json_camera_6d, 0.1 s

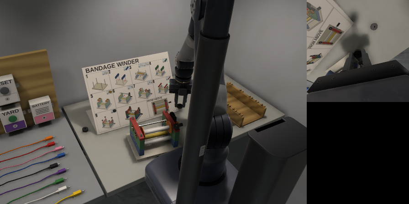R 121 10 1248, -4 81 59, 100 4 1, 24. Base. Camera 851, 4 -81 -59
{"arm": {"position": [0.121, 0.010, 1.248], "rotation": [0.012, -0.591, 0.806, 0.999, 0.038, 0.012], "gripper": 0.024}, "base": [0.000, 0.000, 0.000]}

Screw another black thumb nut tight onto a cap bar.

{"arm": {"position": [0.115, 0.005, 1.237], "rotation": [-0.314, -0.571, 0.759, 0.949, -0.156, 0.275], "gripper": 0.000}, "base": [0.000, 0.000, 0.000]}
